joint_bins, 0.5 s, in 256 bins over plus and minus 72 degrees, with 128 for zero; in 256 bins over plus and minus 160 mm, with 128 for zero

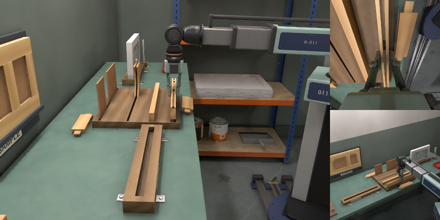R joints 61 92 113 88 0 -92 -92, 367 -579 47, 0 0 -100, -51 86 0, 17. Torso joints 591. Base. Camera 1361 23 441, -78 -50 -38, -54 84 0

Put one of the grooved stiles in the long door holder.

128 130 128 128 128 126 128 0 128 128 128 128
